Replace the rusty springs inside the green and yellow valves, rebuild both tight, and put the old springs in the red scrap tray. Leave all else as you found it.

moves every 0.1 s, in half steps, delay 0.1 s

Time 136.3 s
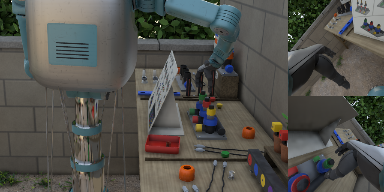C518 R572629687500600500457500590076t515501624i521592625m504593625e574544607 L462644702500600500487500401096t515512623i521394624m504394625e388601656

R508486409500532500500e418540392
R506494409500536500500e404544400
R503502412500540500500e395544415
R501506415500542500500e391542429
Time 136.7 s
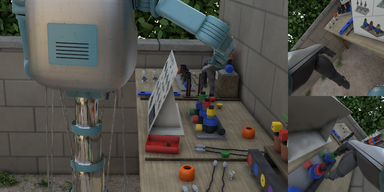C518 R574625669500600501477499597076t515501624i521592625m504593625e557552584 L462644702500600500487500401096t515512623i521394624m504394625e388600656

R499508415498542501500e386540442
R498508418498540501500e387538459
R500508425500538500500e391538474
R500508440500530500500e411534487
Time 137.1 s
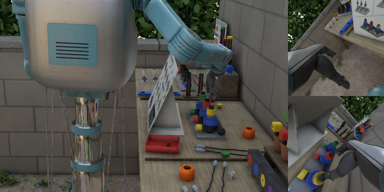C518 R574627651500600500508500600076t515501624i521592625m504593625e533561571 L462644702500600500487500401096t515512623i521394624m504394625e388600656

R499504459500520500500e441522496
R500502477498512501500e469512500
hold
hold
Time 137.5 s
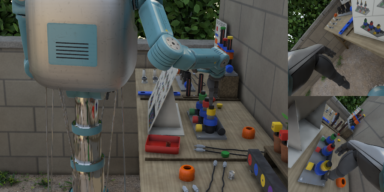C518 R574628641500600500525500597076t515501624i521592625m504593625e519566570 L462644702500600500487500401096t515512623i521394624m504394625e388600656

hold
hold
R500516500
R502536499
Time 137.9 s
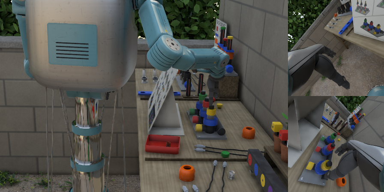C518 R574628641500600500525500597076t515501624i521592625m504593625e519566570 L462644702500600500487500401096t515512623i521394624m504394625e388600656

R502560499
R500576500t500503500i500497500m500497500
R498574501t500506500i500496500m500498500
R498560501t501520500i500487501m500493500
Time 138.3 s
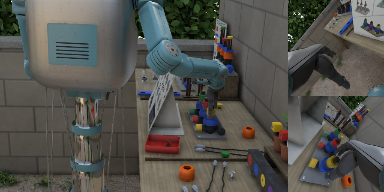C518 R574642641500600500525500597073t515503624i521591625m504591625e518571573 L462644702500600500487500401096t515512623i521394624m504394625e388600656

R501544502t500506500i500496500m500498500
R500532500t500496500i500502500
R500518500t499490499m500502500
hold
